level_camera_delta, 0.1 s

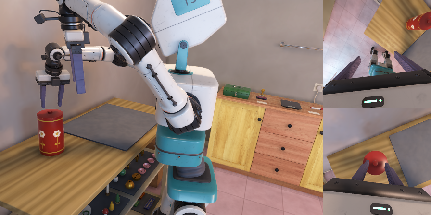R -464 435 1097, -19 96 21, 79 2 61, 60. L -244 234 790, 8 100 3, -38 0 93, 128. Base. Camera 676, 3 35 94, 100 -9 0

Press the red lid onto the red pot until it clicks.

R529476516500500500500 L500500500500500500500 B500500500
